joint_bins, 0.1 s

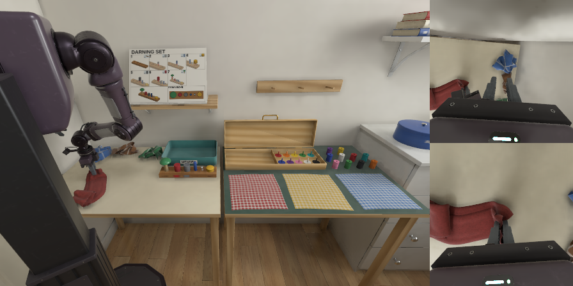R joints 15 11 -38 71 -47 -68 6, 424 -64 845, 5 -1 -100, 97 -25 5, 6. L joints 7 -6 -15 99 -20 -78 95, 546 23 1060, 43 -26 -87, 75 -44 50, 22. Torso joints 944. Base. Camera -652 -230 1482, 77 -42 -48, -48 -87 -2

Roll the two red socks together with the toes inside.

123 130 127 138 129 123 133 0 128 128 128 128 128 128 128 50 128 128 128 128
